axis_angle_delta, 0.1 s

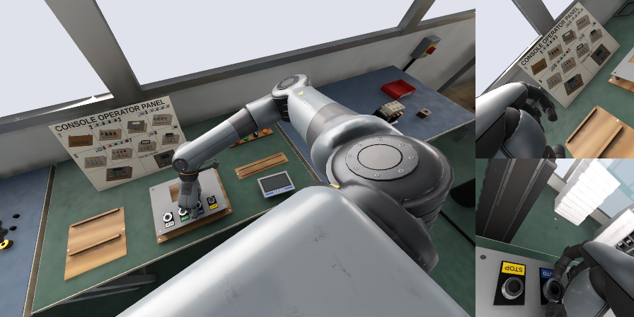R 369 -17 57, 0 1 -100, -77 64 1, 17, tips 17 23 108, 26 70 110, 6 44 75, -13 40 67. L 419 393 291, 0 0 -100, -91 42 0, 19, tips 18 -21 108, 26 -70 109, 6 -44 75, -13 -40 67. Base. Head -33 57. Camera 108 -38 715, 45 -29 -84, -54 -84 0

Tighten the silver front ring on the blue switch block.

right position: -0.3 0.1 0.0; rotation: -0.01 0.02 1.00 29.1; gripper: 1.1; thumb: 0.0 0.4 0.0; index: 0.0 -0.3 0.0; middle: 0.0 0.0 0.0; ring: 0.0 0.0 0.0
left position: 0.0 0.0 0.0; rotation: -0.94 0.34 -0.06 0.1; gripper: 1.9; thumb: 0.1 0.0 0.0; index: 0.0 0.0 0.0; middle: 0.0 0.0 0.0; ring: 0.0 0.0 0.0
base: 0.0 0.0 0.0
head: 0.1 0.0
